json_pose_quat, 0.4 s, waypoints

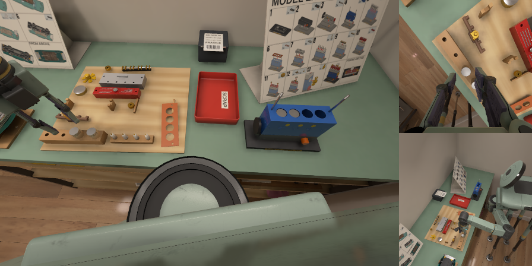R 492 316 107, 0 0 -100, 71 -70 0, 40. Base. Head -8 61. Camera 221 -9 449, 48 -7 -88, -15 -99 0
{"arm": {"position": [0.492, 0.316, 0.107], "rotation": [0.000, -0.923, -0.385, -0.002], "gripper": 0.040}, "base": [0.000, 0.000, 0.000], "head": [-0.146, 1.068]}

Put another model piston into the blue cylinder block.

{"arm": {"position": [0.492, 0.315, 0.071]}}
